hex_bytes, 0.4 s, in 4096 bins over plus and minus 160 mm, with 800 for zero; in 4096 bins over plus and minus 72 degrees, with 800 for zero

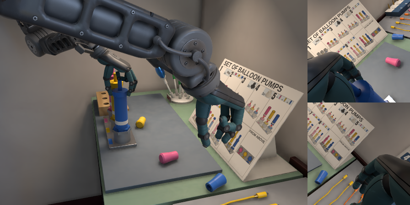R 119 275 472, -1 100 0, 85 1 52, 26, tips 15 26 125, 24 67 126, 6 68 125, -10 40 66. L -117 313 850, 0 100 -1, -100 0 -3, 45, tips 16 -16 124, 24 -76 125, 6 -76 125, -10 -41 62. Base. Camera 1285, 0 38 92, 100 1 0

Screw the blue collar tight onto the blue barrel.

800800800800800800BA380080080080080080080080080080080080080880A8158047F9BD6AF57F37F77F78008008008008008008007F37D7800800800
